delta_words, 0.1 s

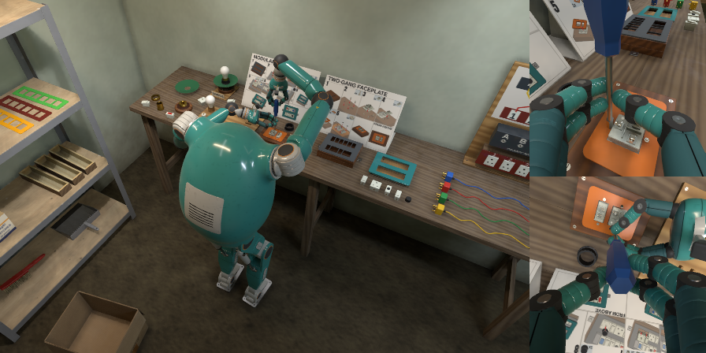R 57 1134 1559, -6 100 5, -99 -7 11, 11, tips 0 -14 145, 12 17 146, -12 10 146. L 46 1257 1546, 94 33 -10, -12 2 -99, 2, tips 0 3 143, 12 -14 147, -12 -17 148. Base. Camera 2171, 0 73 68, 100 0 0

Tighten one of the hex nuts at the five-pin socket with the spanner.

R right 1 cw 1 close 11t500516492i500480491m500491496 L left 1 near 3 tipaway 0 close 2t500500500i500507497m500508498 B500500500
